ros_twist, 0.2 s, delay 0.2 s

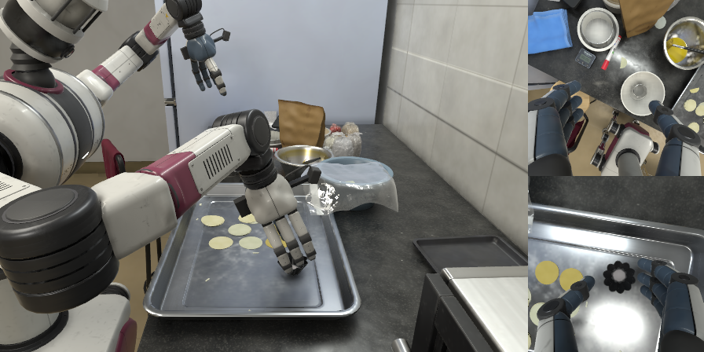R 672 -187 53, 36 7 -93, 20 -98 0, 63, tips 0 -41 145, 23 39 146, 0 40 147, -23 44 146. L 502 371 235, 29 13 -95, 40 -92 0, 99, tips 0 59 145, 23 -58 147, 0 -58 146, -23 -58 147. Camera 600 -813 460, 3 92 -40, 100 -4 0

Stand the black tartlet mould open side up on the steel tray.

right_twist: {linear: {x: -0.123, y: -0.013, z: 0.173}, angular: {x: 0.00, y: 0.02, z: -0.04}}
right_gripper: {position: 0.091}
right_thumb: {thumb_x: 0.000, thumb_y: -0.066, thumb_z: 0.000}
right_index: {index_x: 0.000, index_y: 0.067, index_z: 0.000}
right_middle: {middle_x: 0.000, middle_y: 0.064, middle_z: 0.000}
right_ring: {ring_x: 0.000, ring_y: 0.064, ring_z: 0.000}
left_twist: {linear: {x: 0.000, y: 0.000, z: 0.000}, angular: {x: 0.00, y: 0.00, z: 0.00}}
left_gripper: {position: 0.100}
left_thumb: {thumb_x: 0.000, thumb_y: 0.000, thumb_z: 0.000}
left_index: {index_x: 0.000, index_y: 0.000, index_z: 0.000}
left_middle: {middle_x: 0.000, middle_y: 0.000, middle_z: 0.000}
left_ring: {ring_x: 0.000, ring_y: 0.000, ring_z: 0.000}
